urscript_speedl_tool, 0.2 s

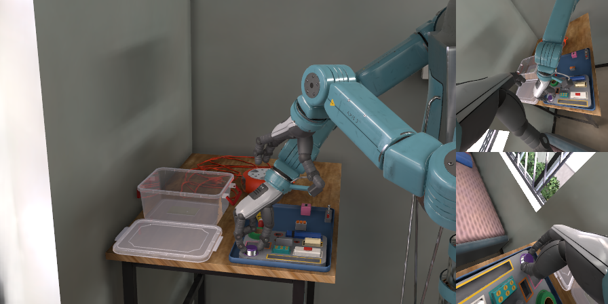R 55 566 1129, -2 100 -1, -95 -2 -31, 11, tips 16 29 124, 15 66 125, 7 45 62. L 118 374 1031, 0 100 0, 56 0 -83, 96, tips 15 36 106, 21 -129 107, 4 -130 108. Base. Camera 598, 0 30 95, 100 -1 0

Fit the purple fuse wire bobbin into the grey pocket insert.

speedl(in_tool([0.000, 0.000, 0.000, 0.00, 0.00, 0.00]), a=5) # right
rq_move(222) # right
set_thumb([-0.005, -0.013, 0.000]) # right
set_index([0.000, 0.011, 0.000]) # right
set_middle([0.000, 0.000, 0.000]) # right
speedl(in_tool([0.000, 0.000, 0.000, 0.00, 0.00, 0.00]), a=5) # left
rq_move(0) # left
set_thumb([0.000, 0.000, 0.000]) # left
set_index([0.000, 0.000, 0.000]) # left
set_middle([0.000, 0.000, 0.000]) # left
set_base([0.000, 0.000, 0.00])
